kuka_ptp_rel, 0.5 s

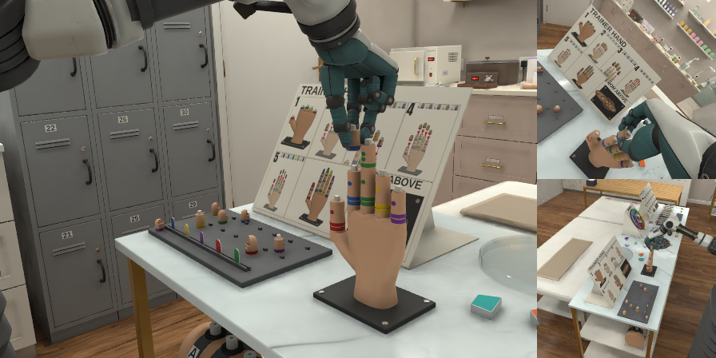R joints 22 48 80 59 -69 -22, 516 -517 226, 4 0 -100, 97 23 4, 10, tips 15 34 124, 24 58 126, 6 59 125, -10 43 56, -22 42 51. Torso joints 453. Base. Camera 44 -962 331, 58 78 -24, 79 -61 -5

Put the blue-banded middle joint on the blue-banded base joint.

PTP_REL {A1 -1.00, A2 -0.60, A3 -1.14, A4 0.47, A5 2.31, A6 -2.21}
GRIP(0.0)
